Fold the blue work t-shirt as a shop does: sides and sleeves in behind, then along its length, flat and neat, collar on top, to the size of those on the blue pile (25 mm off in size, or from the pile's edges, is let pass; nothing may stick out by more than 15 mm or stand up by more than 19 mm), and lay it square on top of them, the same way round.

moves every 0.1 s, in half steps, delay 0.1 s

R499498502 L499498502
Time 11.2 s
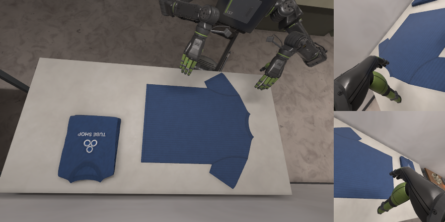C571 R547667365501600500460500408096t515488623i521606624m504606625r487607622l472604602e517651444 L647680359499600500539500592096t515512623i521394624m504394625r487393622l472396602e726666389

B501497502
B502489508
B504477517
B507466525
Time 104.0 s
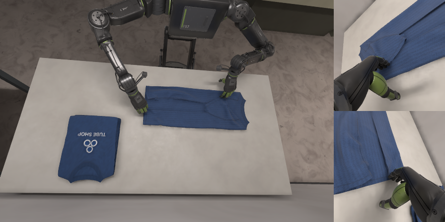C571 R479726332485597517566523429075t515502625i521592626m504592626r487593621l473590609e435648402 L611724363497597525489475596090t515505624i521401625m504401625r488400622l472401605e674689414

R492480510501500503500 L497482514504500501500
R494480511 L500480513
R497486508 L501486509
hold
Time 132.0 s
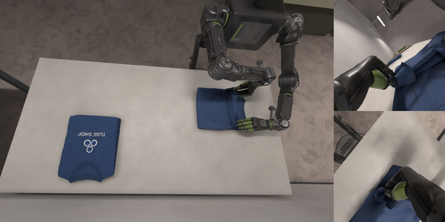C571 R633719357431573502573569498000t511535625i520548625m504551625r487548622l472549609e577649350 L632719302429570502570571498002t515465626i525449626m504447627r487452622l472451609e707697368

R512510502e518518502 L512510502
R506504502e508516501 L506504502
hold
R497498501
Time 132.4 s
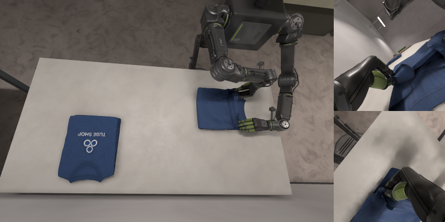C571 R636721357431572502572569498000t511535625i520548625m504551625r487548622l472549609e579652350 L635721302428569502569572498002t515465626i525449626m504447627r487452622l472451609e707698368

hold
Rt506526490i499488495m500494497 Lt502473490m501509496l500499500
R499498502501500498500t504512496i501502500m499506501r499511503l497510502e494512500 L499498502499498497500t501487496i496502499m500497499r499490502l496490502
R501496503499500496500t503484501i502532504m499524503r498530504l498525503e487518500 L499496502500498494500t500516501i498478503m500480501r498472503l495469502
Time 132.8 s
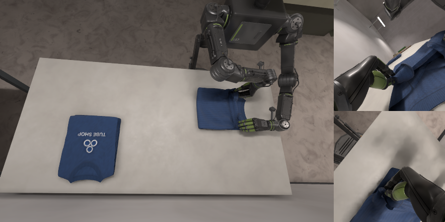C571 R636721357431572502572569498000t511535625i520549625m504552625r487550622l471551610e579653350 L635721302429570501570571499003t515465626i524448626m504446627r487450623l471449610e708698369

R501496503498500493500t504464500i501542502m500541501r499543500l499542498e487516500 L499496502500500494500t500536499i498461501m500460499r497455500l499458498
R501496503499500491500t502460499i500541499m501533499r500536497l501534496e487514500 L502494501498502493500t501540499i499463499m501467499r501467499l502467496
R501494503501500492500t501475498i499525496m501518498r502520497l503521494 L502494501499500491500t500525498i498480498m501482498r503483498l504482495
R499494502501500492500i500512496m501510498r502508498l503509496 L501492503501500490500t500509498i499489497m500491498r503491498l503492497
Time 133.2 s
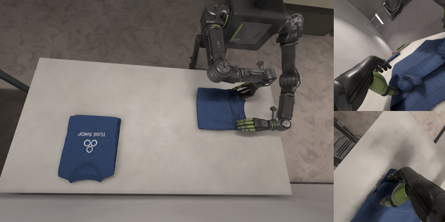C571 R636721357435576502576565498077t515499625i521592627m504591626r486594622l471592608e576656350 L635720302433574501574567498078t515502625i521409627m504408626r487409623l470407608e709696368

R501494503500500489500m500506499r501503499 L499494504500500489500r501494498
R499492502500500489500 L499494502500500489500i500496499
R499492502500500489500 L499492502500500489500m500499500
R499492502500500487500 L499490502500500489500
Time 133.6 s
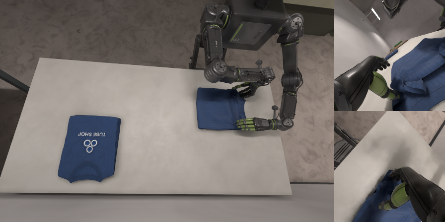C571 R637720357442581501581558498085t515496624i521597625m504597625r487597621l473594607e572656350 L636719302439579501579561498085t515503624i521403625m504403625r488403621l472404607e711694367

R497492501501500485500 L497490503501500485500
R497490501500500483500 L497488503500500483500
R496486501498500480500 L496486505498500480500
R494486500499500478500 L496484505499500478500e509468486
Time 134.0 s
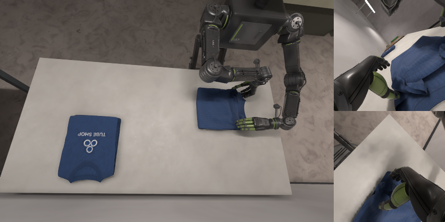C571 R637718357452588501588548498085t515496624i521597625m504597625r487597621l473594607e565657350 L636718302449586501586551499085t515503624i521404625m504403625r488403621l472404606e713691366

R496484501499500478500 L494482504500500477500e506464483
R496484501499500478500 L492482504500500477500e502468482
R494486500502498477500 L494484504500500477500
R494486500502498477500 L494484504500500477500
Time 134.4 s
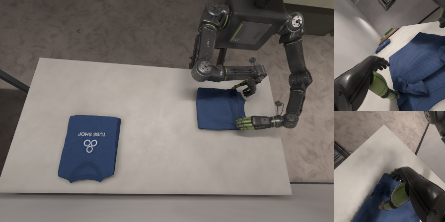C571 R637716357468595501595532498085t515496624i521597625m504597625r487597621l473594607e555659352 L636715303465594500594535499085t515503624i521404625m504403625r488403621l472404606e714683362

R494486500499500478500 L494486506500502477500
R492488497499502478500 L493488508500502477500
R492490497499500478500 L493488508500500477500
R491492495499500478500 L491490507499500478500
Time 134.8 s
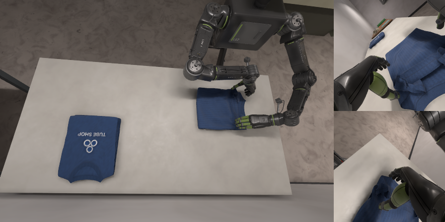C571 R636713356484599500599516498085t515496624i521597625m504597625r487597621l473594607e546662355 L635713304483599500599517498085t515503624i521404625m504403625r488403621l472404606e713677359

R491492495501500479500 L490490509499500478500
R489492494501500479500 L490490511499500478500
R489494494499500478500 L492492510499500478500
R488494492498500480500 L492494510500500481500
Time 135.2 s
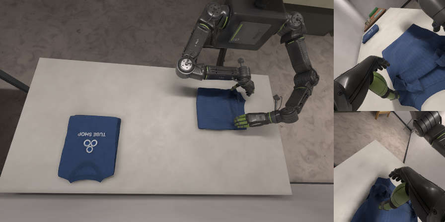C571 R635712354500600500600500498085t515496624i521597625m504597625r487597621l473594607e536667360 L634712305499600500600501499085t515503624i521404625m504403625r488403621l472404606e710672356

R490494492500500483500 L490494511500502481500
R490496492502500484500 L490494511500500483500
R490496492502500484500 L492494512499500485500
R490496492499500485500 L494494511499500485500
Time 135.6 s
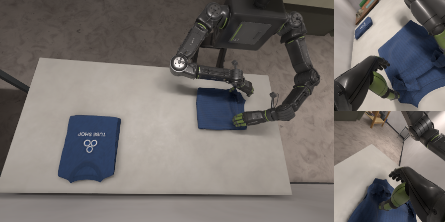C571 R633711352513599500599487498085t515496624i521597625m504597625r487597621l473594607e530670365 L633711307513599499599487498085t515503624i521404625m504403625r488403621l472404606e706669354

R492496493498500487500 L495496509501500485500
R493498495500500489500 L495496509500500489500
R497498497 L498498506500500494500
hold
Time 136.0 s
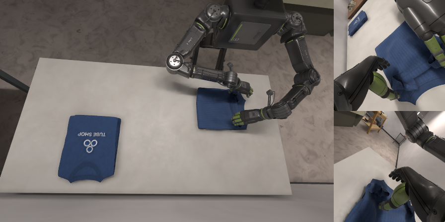C571 R632711350521598500598479498085t515496624i521597625m504597625r487597621l473594607e526672368 L632711309521598499598479498085t515503624i521404625m504403625r488403621l472404606e704666352

hold
hold
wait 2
R501498504
R502498505
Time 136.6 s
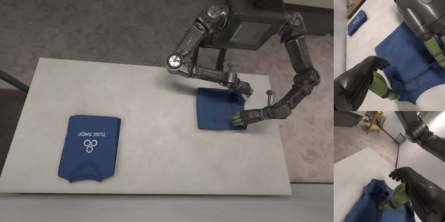C571 R632711350521598500598479498085t515496624i521597625m504597625r487597621l473594607e527672368 L632711309521598500598479498085t515503624i521404625m504403625r488403621l472404606e704666352

hold
hold
hold
R501508503 L500508500
